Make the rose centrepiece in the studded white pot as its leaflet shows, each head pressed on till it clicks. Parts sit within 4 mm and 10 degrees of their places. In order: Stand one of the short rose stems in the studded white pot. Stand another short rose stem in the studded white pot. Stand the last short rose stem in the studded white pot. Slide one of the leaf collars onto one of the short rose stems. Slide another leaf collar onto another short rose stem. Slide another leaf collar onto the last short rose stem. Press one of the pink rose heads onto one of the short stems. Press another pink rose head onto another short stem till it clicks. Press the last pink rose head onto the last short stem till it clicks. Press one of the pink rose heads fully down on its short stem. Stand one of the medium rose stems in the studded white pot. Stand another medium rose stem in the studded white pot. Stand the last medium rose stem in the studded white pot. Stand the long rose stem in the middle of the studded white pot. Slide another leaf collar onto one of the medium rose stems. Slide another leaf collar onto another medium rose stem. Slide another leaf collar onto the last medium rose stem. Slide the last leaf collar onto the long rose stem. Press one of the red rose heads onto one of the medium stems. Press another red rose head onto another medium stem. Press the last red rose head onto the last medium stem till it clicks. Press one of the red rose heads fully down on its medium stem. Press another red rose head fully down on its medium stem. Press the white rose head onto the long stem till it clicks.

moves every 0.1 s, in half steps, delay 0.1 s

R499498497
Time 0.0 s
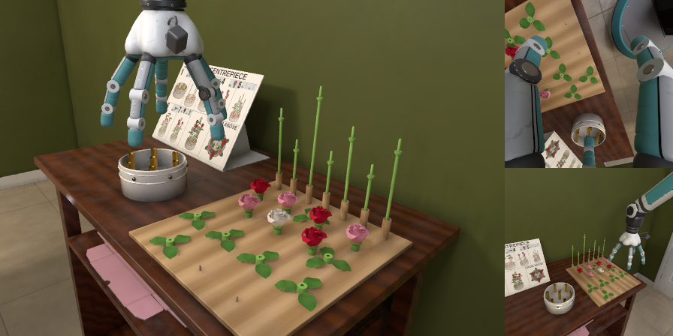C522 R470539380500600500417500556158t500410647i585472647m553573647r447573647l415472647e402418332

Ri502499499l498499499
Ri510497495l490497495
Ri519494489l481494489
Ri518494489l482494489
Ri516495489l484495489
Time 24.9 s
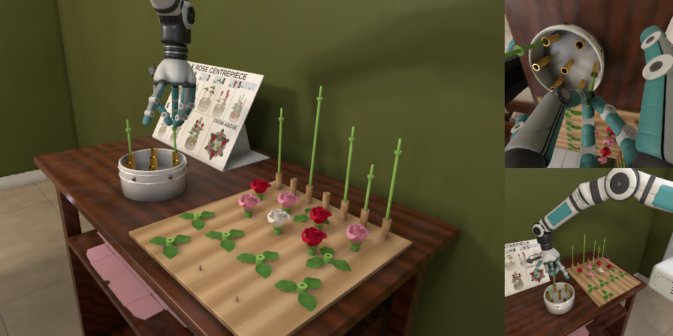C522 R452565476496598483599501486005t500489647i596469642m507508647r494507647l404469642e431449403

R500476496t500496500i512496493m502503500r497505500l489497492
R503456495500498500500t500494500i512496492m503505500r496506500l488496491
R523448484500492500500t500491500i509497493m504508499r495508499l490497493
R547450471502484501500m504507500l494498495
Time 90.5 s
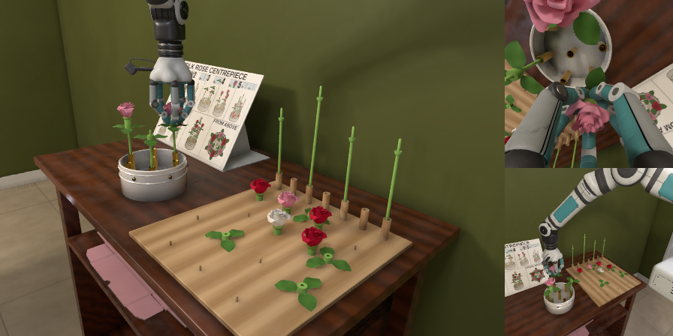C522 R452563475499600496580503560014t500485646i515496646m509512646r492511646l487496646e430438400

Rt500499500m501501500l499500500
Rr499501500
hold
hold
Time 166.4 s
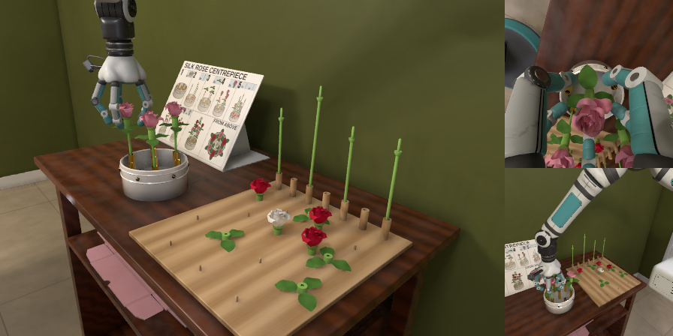C522 R425562470500600501597500525066t500459647i539487647m524533647r476533647l461487647e416427397

Rt500508500i492503500m495493500r505493500l508503500
Rt500510500i490503500m494491500r506491500l510503500
Rt500511500i489504500m494491500r507490500l511504500
Rt500511500i489504500m493490500r507490500l512504500
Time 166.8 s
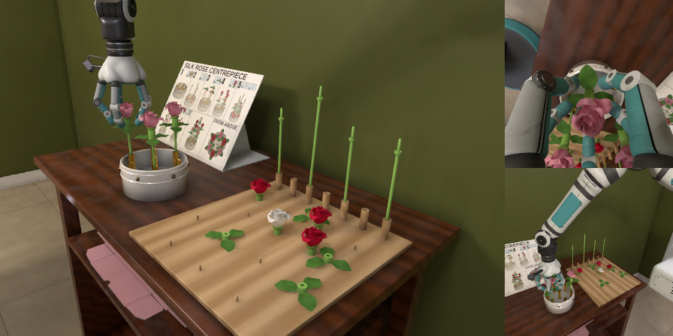C522 R425562470500600501597500525043t500471647i529490647m518524647r483524647l471491647e416427397

Rt500511500i488504500m493490500r507490500l512504500
Rt500511500i488504500m493490500r507490500l512504500
Rt500511499i488504499m493490499r504495499l509503499
Rt500506499i494502499m496495499r504495499l506502499
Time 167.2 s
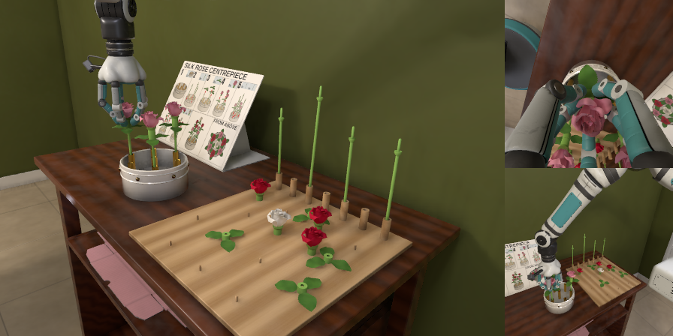C522 R425562470500600501597500525020t500483647i518494647m511515647r489514647l483495648e416427397

Ri497501499
Rt500502498i496501497m497495496r504495497l505502497
Rt500506497i491503495m495491494r506492495l509503495
Rt500505497i492502496m495492495
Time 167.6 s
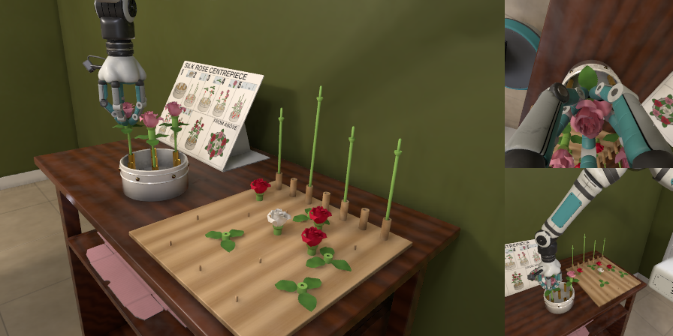C522 R425562470500600501597500525013t500486646i513496646m508512646r491511647l487496646e416427397

Ri493502496m496493496r505494496l507502496
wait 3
R502496496
R504494495498502499500
R504496495495502496500
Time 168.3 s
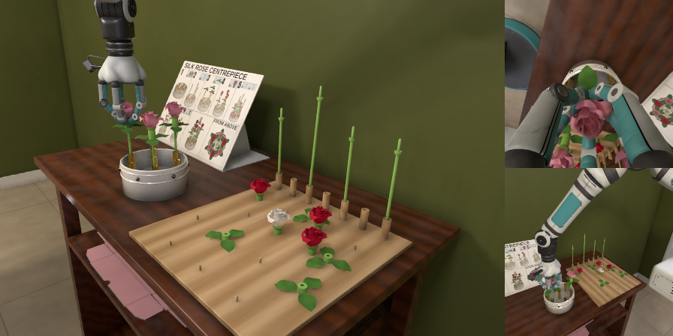C522 R425562470500600501597500525012t500487646i513496646m508511646r492511646l488496646e416427397

R501498498495500491500
hold
hold
hold
